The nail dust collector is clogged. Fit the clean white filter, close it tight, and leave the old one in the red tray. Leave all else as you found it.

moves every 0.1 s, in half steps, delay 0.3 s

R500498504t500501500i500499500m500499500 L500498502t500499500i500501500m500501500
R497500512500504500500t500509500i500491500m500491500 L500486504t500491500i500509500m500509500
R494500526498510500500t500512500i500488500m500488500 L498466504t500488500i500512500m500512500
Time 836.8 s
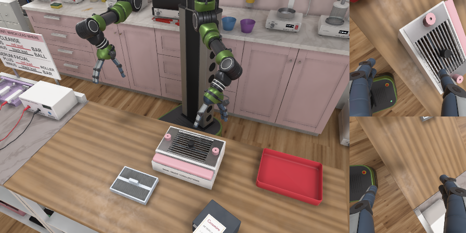C544 R417668495499593464427475436126t500425646i512574647m488574647e440610583 L532691438492596473412480457126t500575645i512426647m488426647e533624543

R487504549496526498500t500511500i500489500m500489500 L475452513500502500500t500489500i500511500m500511500
R478508573490544499500t500510499i500490499m500490499 L441448523498504502500t500489500i500511500m500511500
R473510592484566493500t500511500i500489500m500489500 L401454528498510504500t500489500i500511500m500511500
R472510600477584487500t500511500i500489500m500489500 L369464524496516506500t500489500i500511500m500511500
R474508598475598479500t500512500i500488500m500488500 L351474519495522510500t500489500i500511500m500511500
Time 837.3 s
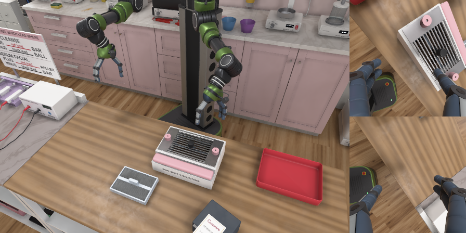C544 R416668498497593463423474442106t500437646i512561647m488561647e441612586 L531687439492596473412480457107t500563646i512438647m488438647e533624545

R475508590472606472500t500511500i500489500m500489500 L343482519495526512500t500489500i500511500m500511500
R479508581472610464500t500511500i500489500m500489500 L341484529493522514500t500489500i500511500m500511500
R478508577474610459500t500511500i500488500m500488500 L344484545493514514500t500489500i500511500m500511500
R478506575473610455500t500512500i500488500m500488500 L354486569491498515500t500489500i500512500m500512500
R478506575475610453500t500504500i500498500m500498500 L365486592489480513500i500507500m500507500
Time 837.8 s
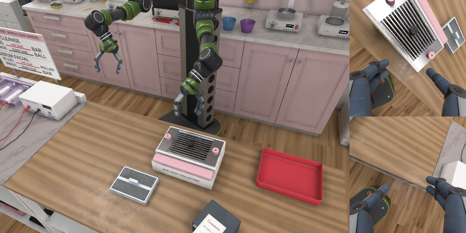C544 R410670516482588456402480500073t500454646i512544647m488544647e449622610 L504681443484595472408475468074t500546646i512455647m488455647e533623550

R478506577475610453500t500511498i500492499m500492499 L381486615487482513500t500489498i500508499m500508499
R478506577475610453500t500504500i500495500m500495500 L397484630487496513500t500496500i500504500m500504500
R477508580475608457500t500511497i500491498m500491498 L412482639487522513500t500490498i500508499m500508499
R477508582476606461500t500523492i500481495m500481495 L422484643489542511500t500478493i500518496m500518496
R475508584476596467500t500506499i500495499m500495499 L426486635490552509500t500494499i500505499m500505499
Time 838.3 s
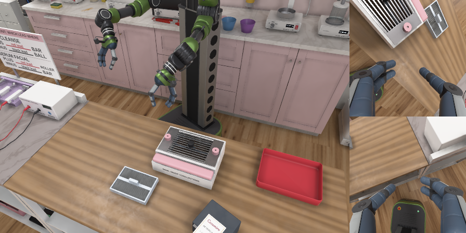C544 R406672531476587458428513568047t500468645i512533647m488533647e463624630 L477678458479591465412467467046t500531645i512468647m488468647e540622559

R475508588479584475500t500493503i500504502m500504502 L425488621494554506500t500507502i500496501m500496501
R475508584483564483500 L434488596496546506500
R476508576487544491500 L446492567498536504500
R483506555 L464494540
R490504533 L481498519500512502500
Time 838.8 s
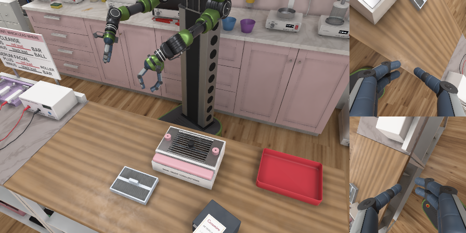C544 R401673547470587462490537592031t500476644i512525646m488525646e476621642 L461675484464587467409460493032t500524644i512475646m488475646e553619567

R497502514500504500500
R498500504500502500500
hold
L500498500
hold
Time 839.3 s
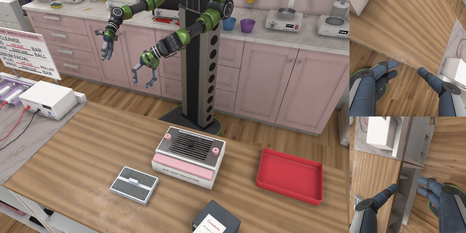C544 R398675556468587462505541591040t500471646i512528647m488528647e484619645 L455675491459587471409459505041t500530646i512471647m488471647e555619565

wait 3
B501506505
B503516512
B505527520
B507536527
B509545533
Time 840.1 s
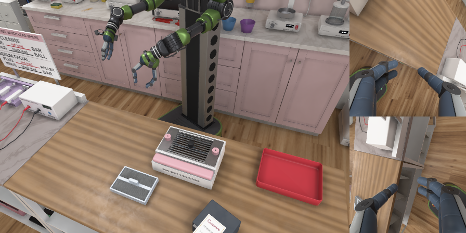C544 R398675555468587462505541591040t500471646i512528647m488528647e484619645 L455674491459587472409459505041t500530646i512471647m488471647e555619565

B510552538
B510558543
B510562547
B511564548
B511564548
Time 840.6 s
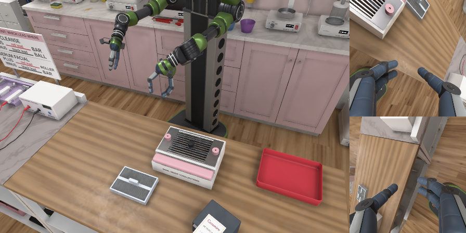C544 R412675529471587459497542591041t500471646i512528647m488528647e490619624 L475674470462587468409459497041t500530646i512471647m488471647e570619552

B510563547
B510560544
B509554540
B508547536
B507539530
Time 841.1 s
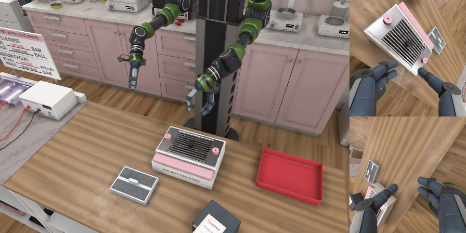C544 R449675481479587455479541589041t500471646i512528647m488528647e505619591 L522675435469587461411459479041t500530646i512471647m488471647e596619535

B506530523
B504519515
B502509507
hold
hold
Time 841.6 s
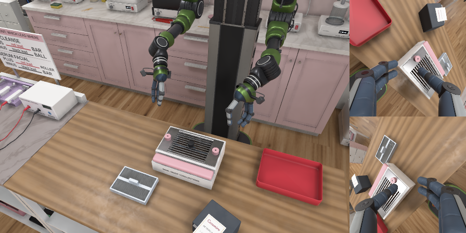C544 R476674455485587453469541586041t500471646i512528647m488528647e520619571 L554675418473587458415458469041t500530646i512471647m488471647e617619526

hold
L502500501
hold
hold
hold
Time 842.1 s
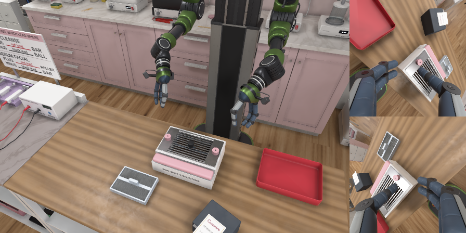C544 R479675452486587452468541585041t500471646i512528647m488528647e521619569 L558674416474587457415459468041t500530646i512471647m488471647e619619525

hold
hold
E495501
E474503
E442507
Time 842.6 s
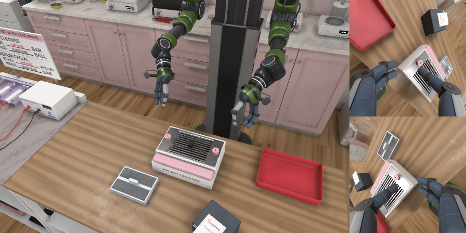C544 R480675451486587452467541585041t500471646i512528647m488528647e521619569 L559675416474587457415459467041t500530646i512471647m488471647e619619525

E409511
E390514
E389514
E408512
E441507
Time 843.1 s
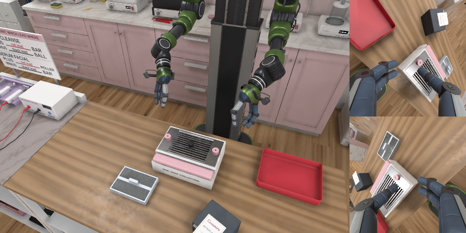C544 R480675452486587452467541585041t500471646i512528647m488528647e521619569 L558675416474587457415459468041t500530646i512471647m488471647e619619525

hold
hold
hold
hold
hold
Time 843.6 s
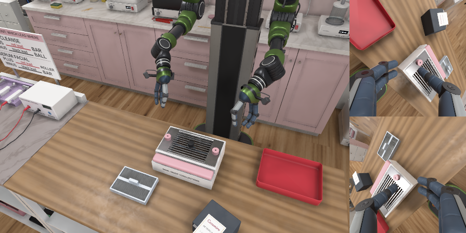C544 R480675452486587452467541585041t500471646i512528647m488528647e521619569 L558675416474587457415459468041t500530646i512471647m488471647e619619525

hold
R503502495 L493504498498508494500
R504506486502502499500 L486508494497520488500
R505512476505504496500 L481510491493536481500
R508516469508506493500 L478510490490552474500
R508518462512508490500 L478510490488568466500
R509518460516512489500 L480510489486584458500
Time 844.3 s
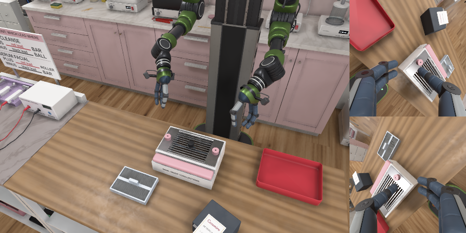C544 R480675451486587453468541585041t500471646i512528647m488528647e520619568 L558675416475587457413460471041t500530646i512471647m488471647e618619524

R509518460519514488500 L482508489482594453500
R508518462521516488500 L483508490482602451500
R508516462525518486500 L483508492480606452500
R510518462527520486500 L484508494478608452500
R509518460529522485500 L486506494478610454500
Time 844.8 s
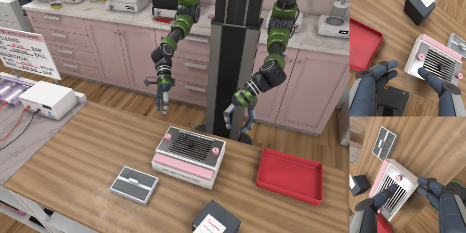C544 R481679444489591461475535590041t500471646i512528647m488528647e515621561 L553677414477589460403482517041t500530646i512471647m488471647e614622513

R511520457531522485500 L486506496476610455500
R510520455532522487500 L488506495475608455500
R510520455530522489500 L486506496475608455500
R510522455526522490500 L486504496475608455500
R510524455522518491500 L486504496476610455500
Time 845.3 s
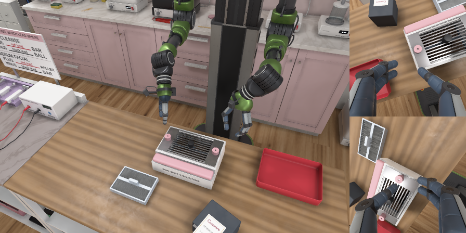C544 R483683436494598479490520598041t500471646i512528647m488528647e509623548 L550679412477590462439517578041t500530646i512471647m488471647e608624498

R510526462517514495500 L487504498478610454500
R508526471 L487506498480610454500
R506524484506504498500 L486504496480610454500
R504520493 L489504497482610453500
R502512499 L489504497485610454500
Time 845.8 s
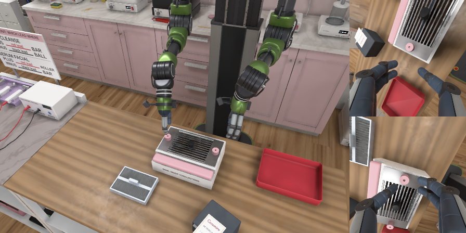C544 R485688428499600497504503600041t500471646i512528647m488528647e505623531 L548681411477590463515541590041t500530646i512471647m488471647e603623489

L489504497487610454500
R501502502 L486506496489610455500
L486504494491612455500
L488506495496614457500
L488504495498614459500
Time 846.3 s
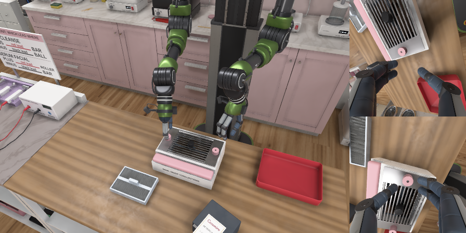C544 R485692425500600500506500600041t500471646i512528647m488528647e504622527 L545682410479593469581534547041t500530646i512471647m488471647e598622485

L488506495501614460500
L488504493502614464500
L488506493505616467500
L488506493506618469500
L488506493505618474500
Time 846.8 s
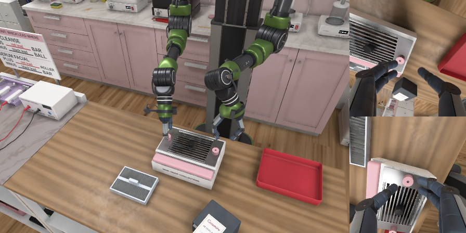C544 R485692425500600500506500600041t500471646i512528647m488528647e504622527 L542683408486597480596509474041t500530646i512471647m488471647e595622485

L486508494504618478500
L488508493505618482500
L486510494504620486500
L485508490503616489500
L482510489504610493500
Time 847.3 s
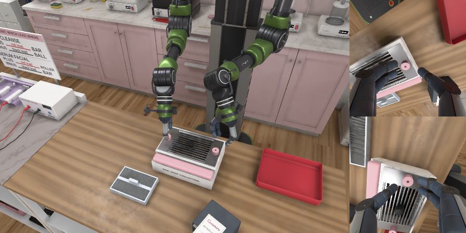C544 R485692425500600500506500600041t500471646i512528647m488528647e504622527 L539685407494599492549496413041t500530646i512471647m488471647e597622486

L482510489503598495500
L482514489503582497500
L485522490501560498500
L488528493500538500500
L493522496500522500500
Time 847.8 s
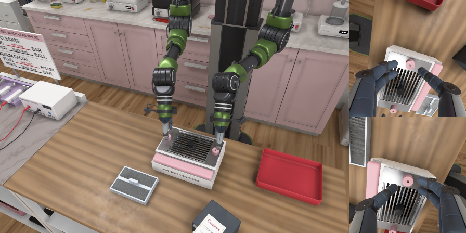C544 R485692425500600500506500600041t500471646i512528647m488528647e504622527 L536687406499600499481498402041t500530646i512471647m488471647e599623487

hold
hold
hold
hold
hold
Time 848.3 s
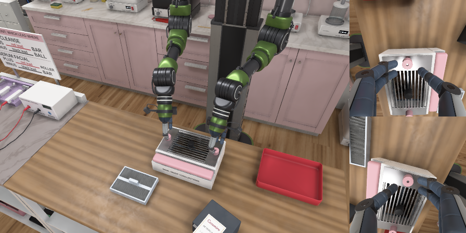C544 R485692425500600500506500600041t500471646i512528647m488528647e504622527 L534692404500600500448500415041t500530646i512471647m488471647e598622485

hold
hold
R501498504 L501498504
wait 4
R502508501t500504499i500497499m500497499 L503508503t500497499i500502499m500502499
R502518501t500511497i500492498m500492498 L503518503t500486496i500510497m500510497
R502526501t500505499i500496499m500496499 L502528501t500495499i500504499m500504499
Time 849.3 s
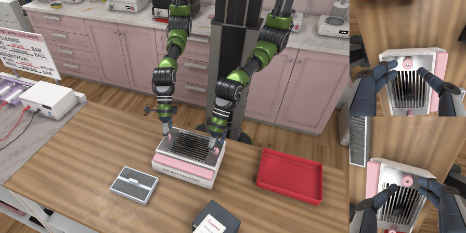C544 R485692426500600500506500600041t500471646i512528647m488528647e504622527 L534692404500600500448500415041t500530646i512471647m488471647e598622485

R500530500t500511497i500491498m500491498 L502532501t500485496i500512498m500512498
R500528500t500496501i500502501m500502501 L502528501t500505502i500497502m500497502
R500522500 L501522502t500506502
R501514502t500493502 L501514502t500510503
L501508502500498500500t500507502
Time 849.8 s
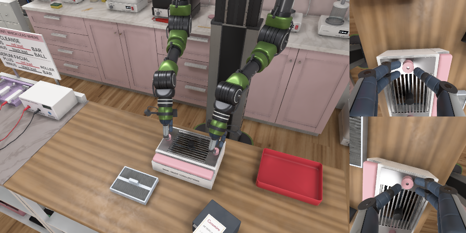C544 R485695426500600500506500600027t500478644i512523645m488523645e504622526 L534695404500600500448500415025t500520643i512478645m488478645e597622484

Lt500502501i500499500m500499500
hold
Lt500499500
hold
Rt500504500i500496500m500496500 Lt500495500i500504500m500504500
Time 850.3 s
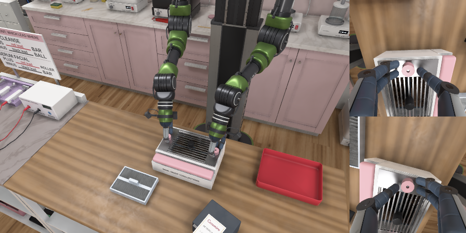C544 R485699426500600500506500600034t500474645i512525646m488525646e504622525 L534699404500600500448500414036t500527646i512475647m488475647e597622484

Rt500511500i500489500m500489500 Lt500488500i500511500m500511500
Rt500507498i500495499m500495499 Lt500492498i500506499m500506499
Rt500500501i500498500m500498500 Lt500498500i500502500m500502500
Rt500503500i500499500m500499500 Lt500496499i500502500m500502500
Rt500514495i500489497m500490497 Lt500484495i500510497m500510497
Rt500525489i500481493m500481493 Lt500474488i500519493m500519493
Rt500529485i500478491m500478491 Lt500469484i500521491m500522491
